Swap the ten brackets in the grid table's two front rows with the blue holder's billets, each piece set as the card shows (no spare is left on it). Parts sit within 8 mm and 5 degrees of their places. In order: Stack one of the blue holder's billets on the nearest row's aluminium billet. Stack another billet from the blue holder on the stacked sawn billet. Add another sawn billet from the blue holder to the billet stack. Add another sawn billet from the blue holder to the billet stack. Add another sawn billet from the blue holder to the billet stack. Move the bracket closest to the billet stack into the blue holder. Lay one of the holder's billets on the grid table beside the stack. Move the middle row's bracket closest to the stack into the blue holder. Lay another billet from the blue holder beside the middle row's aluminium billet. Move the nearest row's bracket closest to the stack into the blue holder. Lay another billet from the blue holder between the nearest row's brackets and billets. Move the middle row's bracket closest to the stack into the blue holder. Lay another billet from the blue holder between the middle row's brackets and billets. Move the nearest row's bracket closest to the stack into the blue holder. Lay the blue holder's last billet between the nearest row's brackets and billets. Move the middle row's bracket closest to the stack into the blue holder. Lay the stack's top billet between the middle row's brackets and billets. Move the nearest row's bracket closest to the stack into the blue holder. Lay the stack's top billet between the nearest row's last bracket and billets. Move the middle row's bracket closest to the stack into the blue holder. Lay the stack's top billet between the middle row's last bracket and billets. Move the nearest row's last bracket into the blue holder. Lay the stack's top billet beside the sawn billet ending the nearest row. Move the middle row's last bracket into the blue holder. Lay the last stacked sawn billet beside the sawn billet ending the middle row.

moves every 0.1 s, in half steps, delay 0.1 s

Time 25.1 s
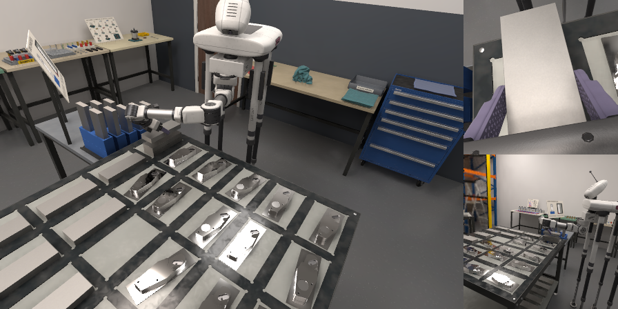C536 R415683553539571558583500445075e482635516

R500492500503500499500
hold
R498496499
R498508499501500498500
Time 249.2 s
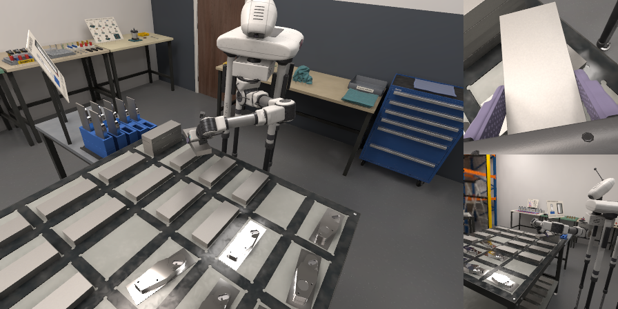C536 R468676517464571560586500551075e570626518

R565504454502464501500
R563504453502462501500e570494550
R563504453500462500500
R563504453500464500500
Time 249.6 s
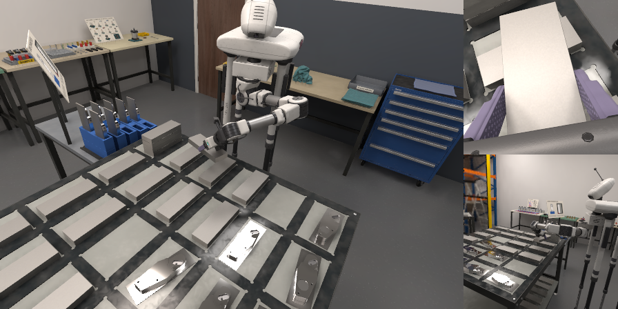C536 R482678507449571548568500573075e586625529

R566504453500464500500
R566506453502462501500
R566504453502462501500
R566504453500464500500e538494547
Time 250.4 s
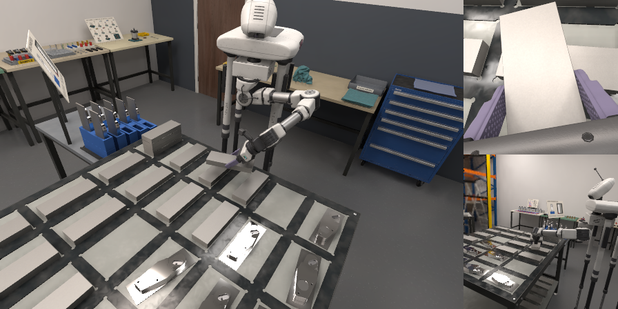C536 R511683486431572512518500598075e604625550

R567506451499462502500
R568506452500462500500
R568506452502464501500
R571506452500464500500
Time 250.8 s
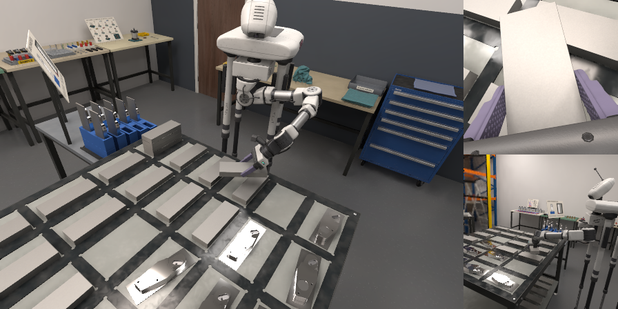C536 R526686476431572492489500599075e608624557

R571506452500462500500
R570506453499462502500e507490522
R571508452499462502500
R571508452500462500500
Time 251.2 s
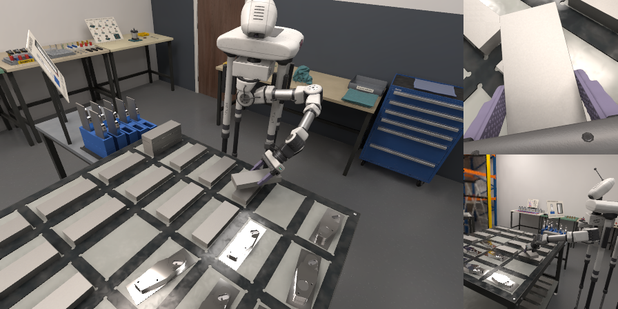C536 R541689465436571472461501592075e610623562

R572510454500462500500
R572510454500464500500
R572510454500464500500
R572512454497462501500
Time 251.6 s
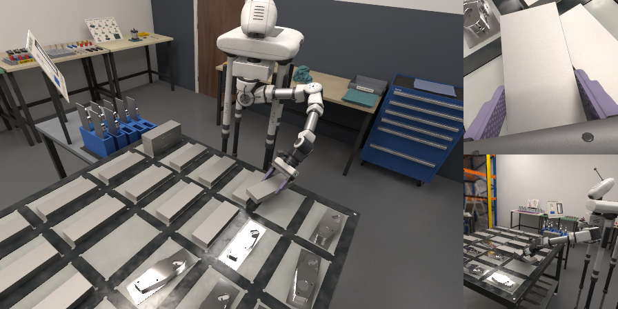C536 R557692455446572456437500577075e610621563

R569512455497464501500
R562510462500468500500
R552506470500474500500
R535502480498482499500
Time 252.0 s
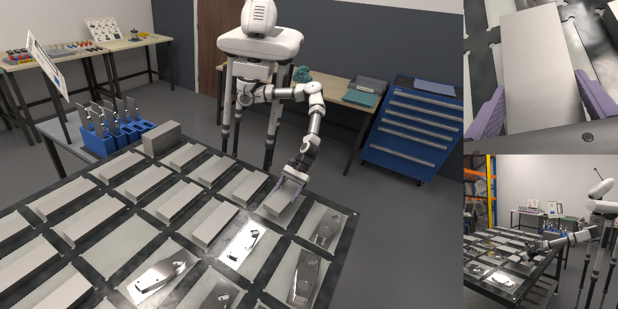C536 R571696446459572444420501559075e609620561

R521498487498490499500
R508494496499496502500
hold
R501492503
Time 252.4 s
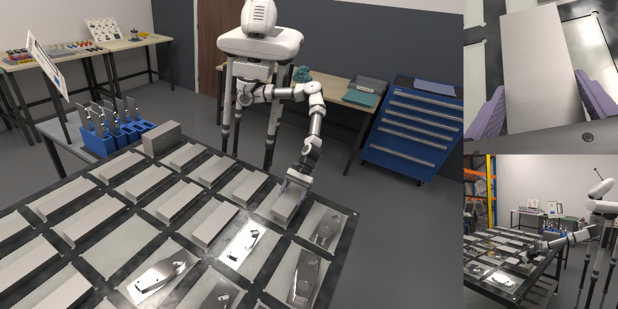C536 R574697444462572442417501555075e608620560

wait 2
R501492503497500501500
R501500503
R501512503497498501500
R499522502
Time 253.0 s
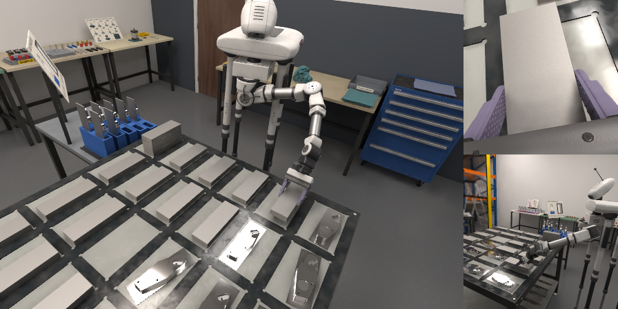C536 R574698444462571441417501555075e609621560

R499522502
R501516503
R503506502
R505500503
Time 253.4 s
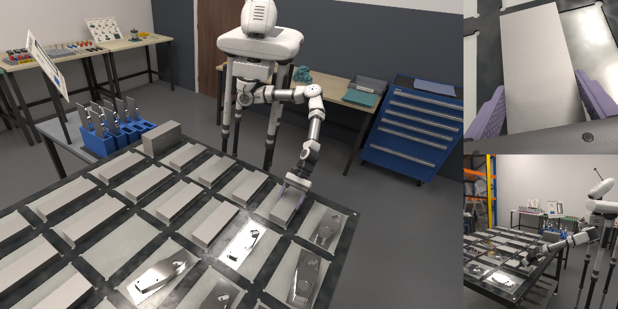C536 R574704444462571440416502555075e609624559

R509496504
R508500503500500500513
hold
hold
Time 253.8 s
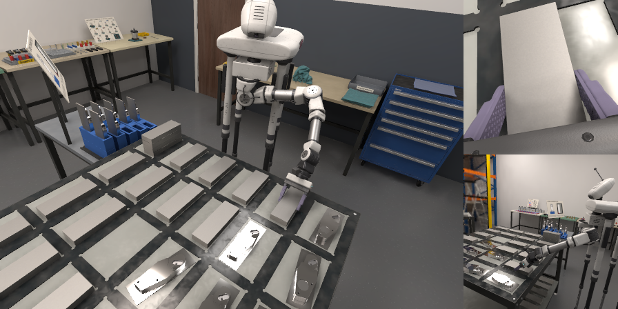C536 R575704444462571440416502555075e609625560

hold
hold
hold
hold
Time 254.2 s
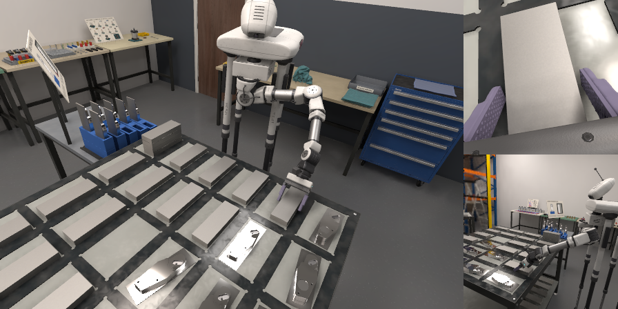C536 R575704445462571440416502555088e609624560

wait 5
R498502499
hold
R500500500
hold
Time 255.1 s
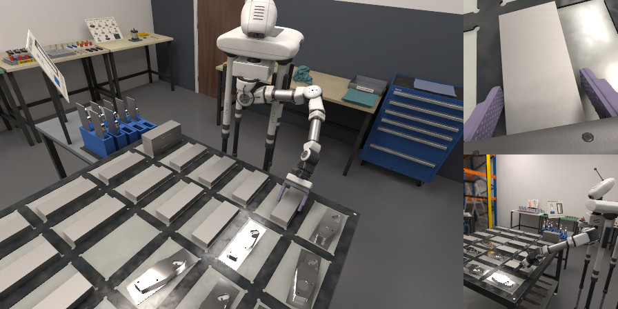C536 R575704445462571440416502555088e609625560

R500498500
R500490500
R500480500
R500466500
R495456497e492468502
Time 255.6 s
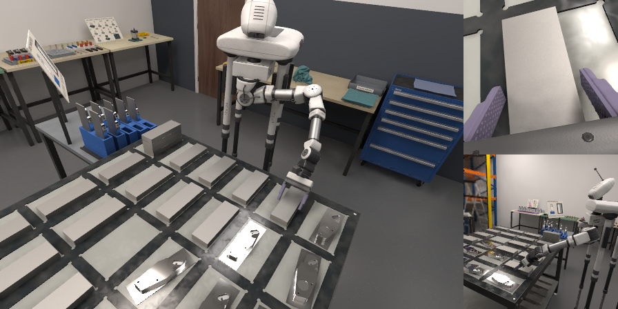C536 R575700445462571440416502555088e609622561

R482460480e484470484
R464470464500500500503e476478464
R446478447500502500500e466486446
R434480436
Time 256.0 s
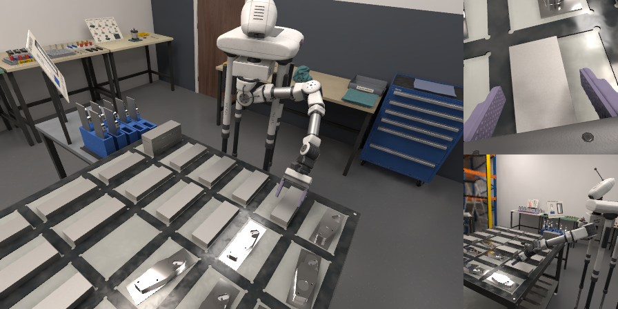C536 R568693437462571440417502555089e604617554

R428482432
R426486431500502500500
R424488430
R424492430
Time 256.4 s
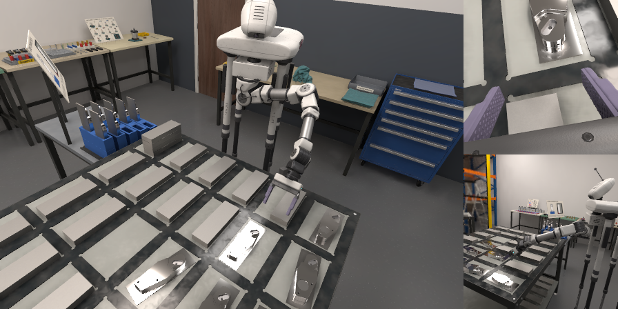C536 R552689422461571441418501557091e593617539

R424492430
R424490430500502500500
R426490431
R429492433
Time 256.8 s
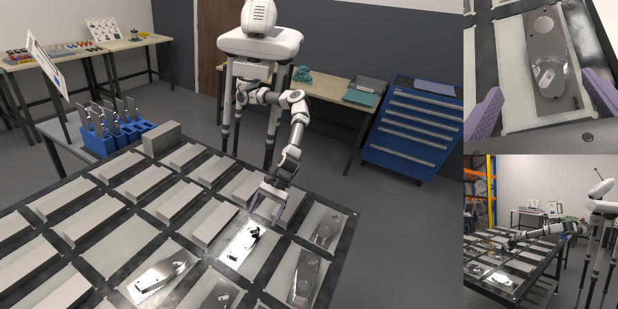C536 R535687406460571442418501558091e579621524

R440494443498500499500
R451494455
R468496469
R479498481
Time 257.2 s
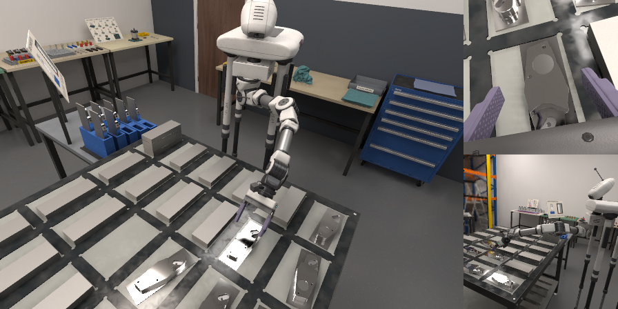C536 R524685396460571442419502558091e566626516

R492498490
hold
R500500500
hold
R500502500
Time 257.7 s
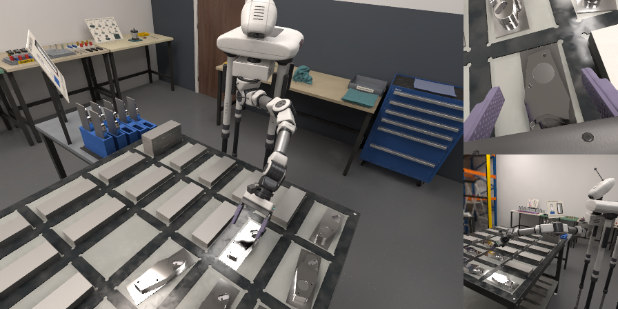C536 R523685395460570441418502558091e565627515

R500516500
R500534500500498500500
R500556500
R500570500
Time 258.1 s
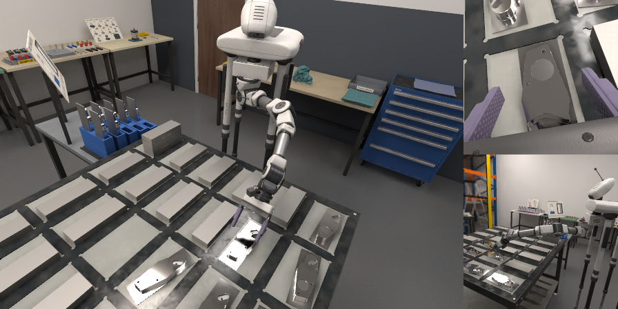C536 R523692395461570441418502557091e565630515

R500564500
R500546500
R500522500
R500506500
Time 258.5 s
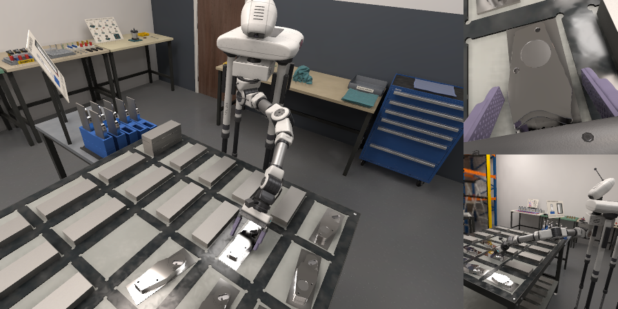C536 R523703395461570441418502557091e564637514

hold
R500500500500500500460
R500500500500500500460
R500500500500500500460
hold
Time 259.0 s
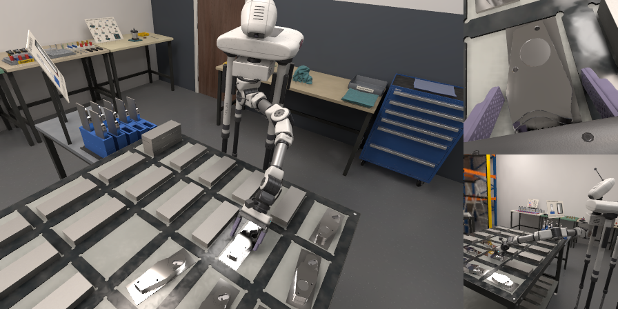C536 R523703395461570441418502557078e564637514

R500500500500500500460
R500500500500500500490
R500498500500500500490
R500484500500500500490
R500468500
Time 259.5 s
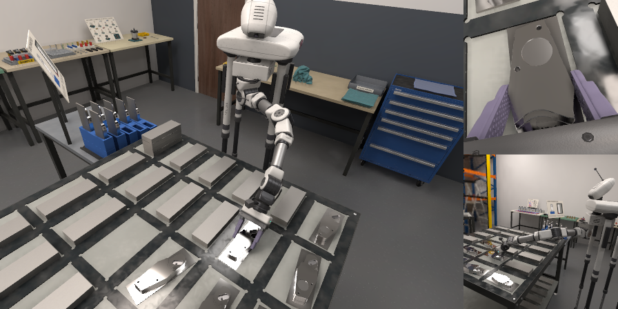C536 R523702395461571441418502557068e565636514

R500448500
R502440501
R502458501
R500482500
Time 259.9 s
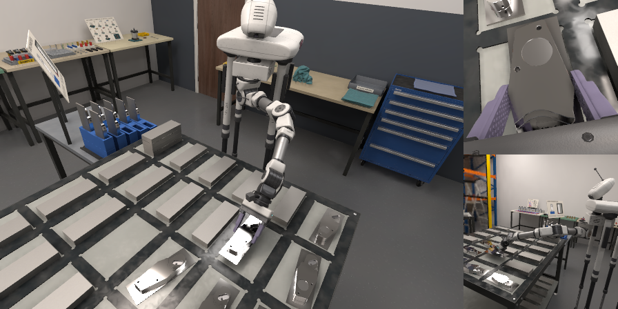C536 R523693395461571441418502557068e565631515

hold
hold
hold
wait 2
R494492508498502499500
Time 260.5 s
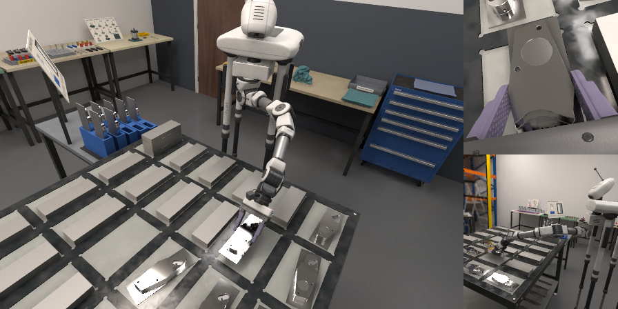C536 R523693395461571441418502557068e565631515

R485488519496506495500e505474503
R472480534494512491500e508456510
R461472551495518487500e510444517
R448466566494524484500e507434519
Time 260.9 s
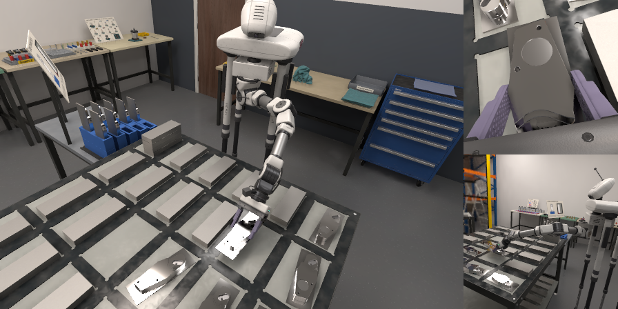C536 R519691400461571442422508562068e567622517

R437462576492528480500e506434523
R432462582491530477500e508442524
R432460582491530477500e507452522
R431460581491530477500e505460521
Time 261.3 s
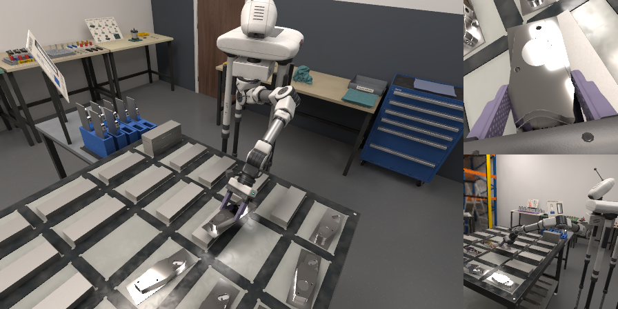C536 R505684416461575446439522576068e568609523

R431462581490528476500e505468518
R431464581490528476500e503476514
R432464582490528476500e502484508
R432464582490528476500e502494504
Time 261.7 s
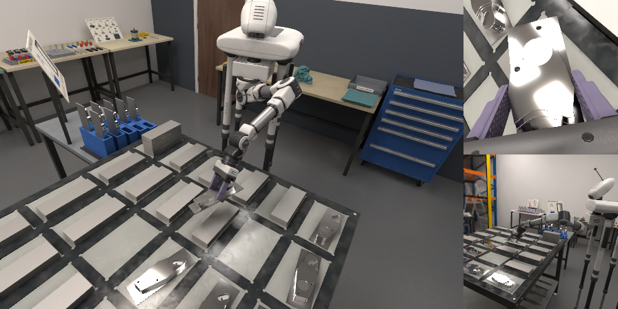C536 R490677433464578449461537584068e568603526

R431464581490528476500e499504497
R431464581488528475500e495514489
R431464581488528475500e490522483
R429464580487526477500e481526478
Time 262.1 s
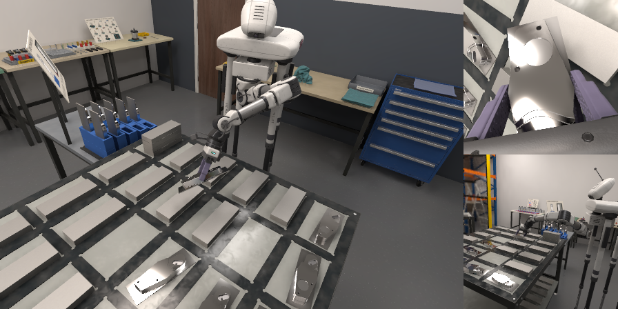C536 R474670451470581450487548587068e567605524

R430464578487526477500e473532472
R430464578487526477500e465536467
R432466580485526476500e452538463
R431466581484528477500e441532465
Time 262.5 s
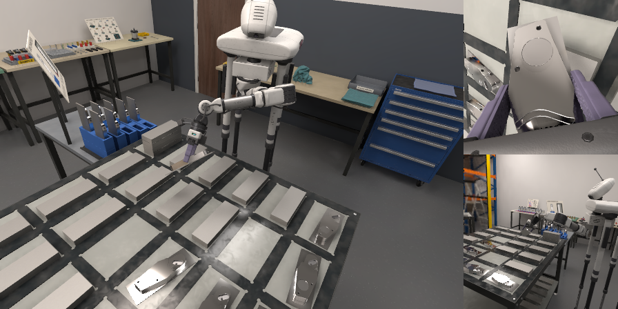C536 R459664468475582449514556582068e560612518

R429468580484528477500e430510475
R429468580484526477500e422502479
R429468580484526477500e416494485
R431468581485528480500e415500486
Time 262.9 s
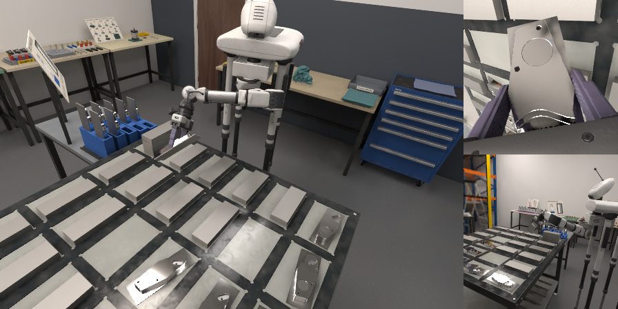C536 R443658485479580444540559570068e543613513

R431470581485528480500e411492493
R431472581485528480500e408480503
R429472580483528479500e403492504
R429476580485528480500e404494510
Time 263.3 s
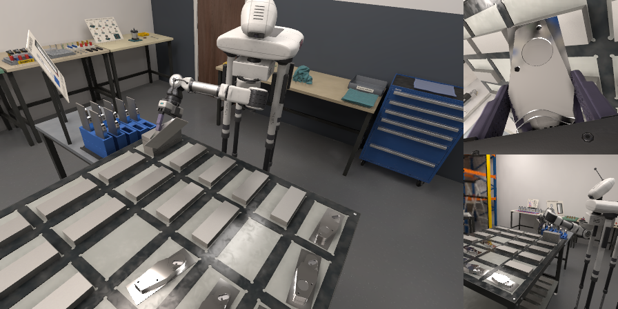C536 R428652502480577440562557553068e523611512

R430480578485528480500e406480521
R432482580483530482500
R431482581483530482500
R432488580483530482500
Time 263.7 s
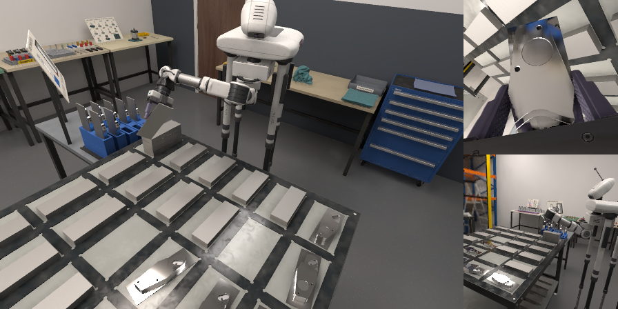C536 R412648519478574436580551531068e503606518

R431492577485530483500
R431498577488530482500
R433504578486530481500
R434512576486532481500e425508543
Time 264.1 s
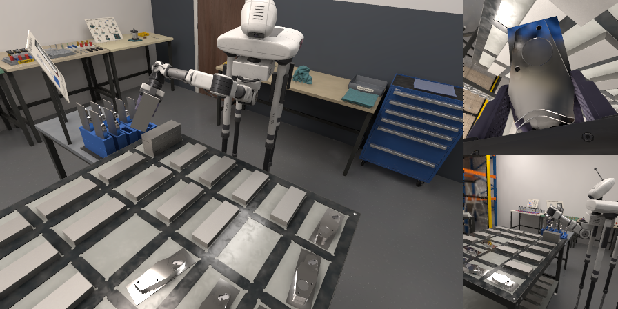C536 R397648536474571434591540507068e486603528

R434518573488532482500
R435526572488532482500
R435532572488532482500
R435534572488532482500
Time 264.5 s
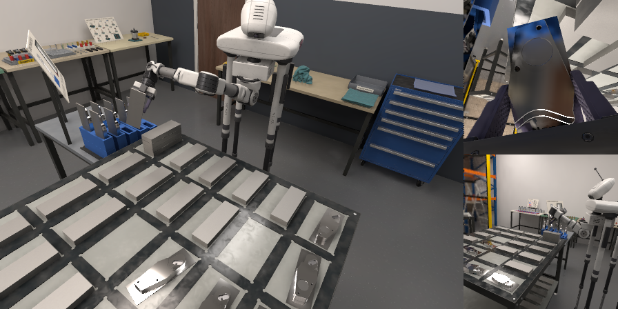C536 R382653551468569435595526482068e471607538

R433536571491532482500
R431538570491530482500
R434540566491530482500
R441536559491528484500
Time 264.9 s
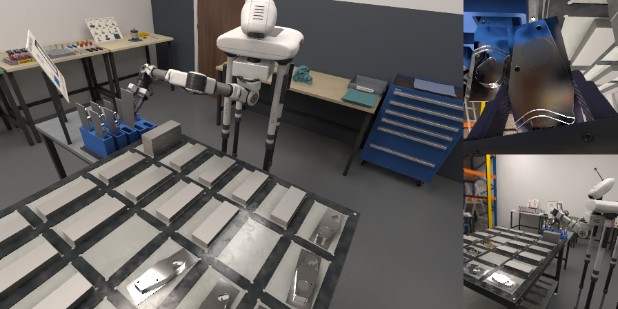C536 R366661566464570438591510459068e457613551

R451528547493522488500
R467518531496514492500
R480510518496510495500
R493502507
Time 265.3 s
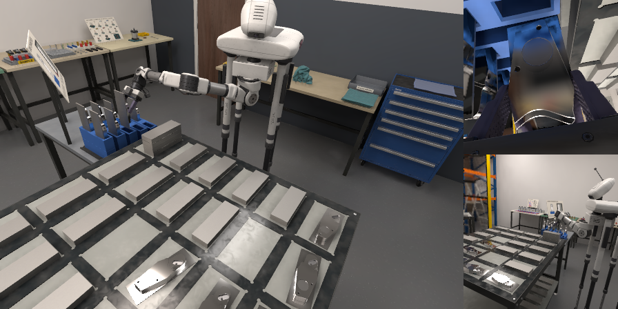C536 R357668575462571440584500446068e452617558

hold
hold
hold
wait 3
R502508501
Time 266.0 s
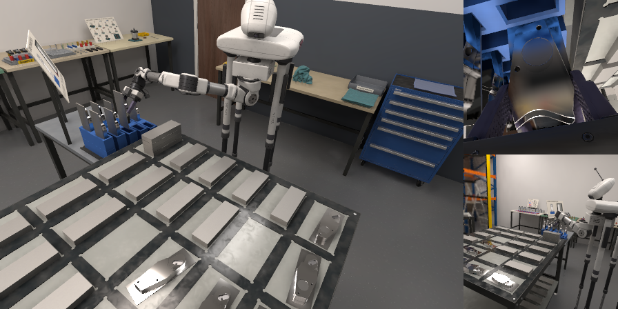C536 R356668576461571441583499445068e451617558

R503520499
R503526499497500501500
R501524498
R498522499499500502500
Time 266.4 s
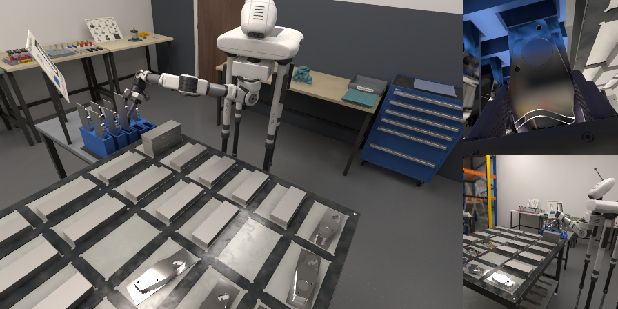C536 R357673575461570440583499445068e451619558

R496522495
R498528496
R500538500
R503544502
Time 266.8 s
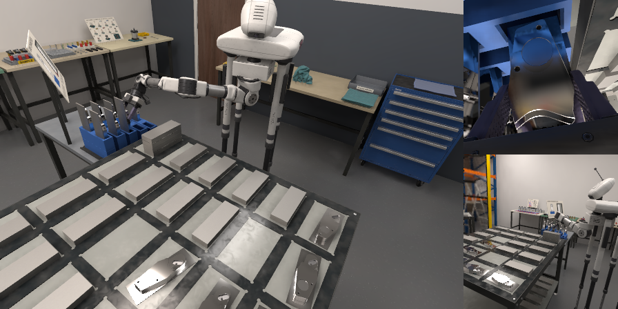C536 R356679575461570440583499445068e450623558

R504544505
R504536505
R502526504
R502512501
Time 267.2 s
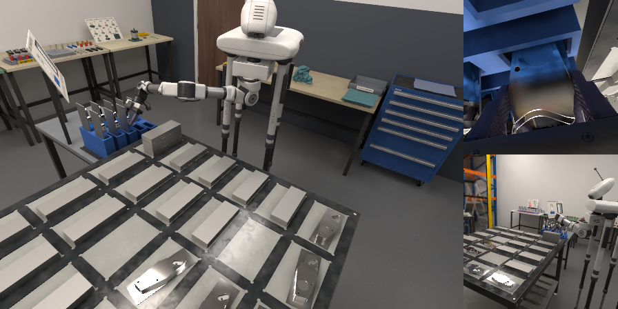C536 R356689575461570440584499445068e449627558

hold
hold
R502500501501500498514
hold
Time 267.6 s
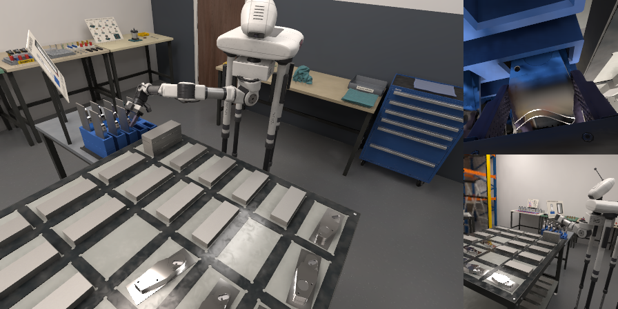C536 R356690575461570440584499445068e449627558

R502500501
hold
R501498503
R504490508
